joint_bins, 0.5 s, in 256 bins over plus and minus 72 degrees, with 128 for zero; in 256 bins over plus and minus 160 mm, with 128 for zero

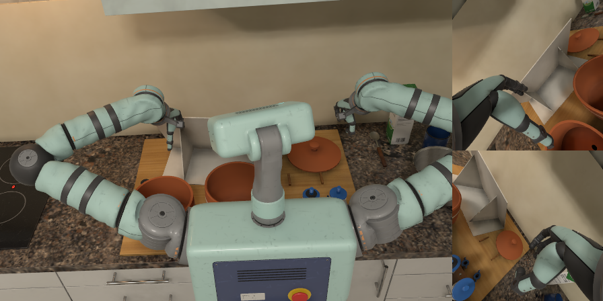R joints 92 96 -58 134 117 -86 76, 405 -233 343, 1 0 -100, 97 24 1, 26, tips 13 13 91, 13 66 92, 5 37 62. L joints 113 97 -82 133 115 -79 73, 407 230 344, 1 1 -100, -97 24 -1, 81, tips 13 10 103, 18 -89 104, 3 -90 105. Torso joints 342. Base. Camera -557 34 1127, 75 5 -66, 0 -100 -7

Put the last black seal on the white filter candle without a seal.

128 128 128 128 128 128 128 80 128 128 128 128 128 128 128 128 128 128 128 128 128 128 128 128 255 128 128 128 128 128 128 128 128 128 128 128 128 128
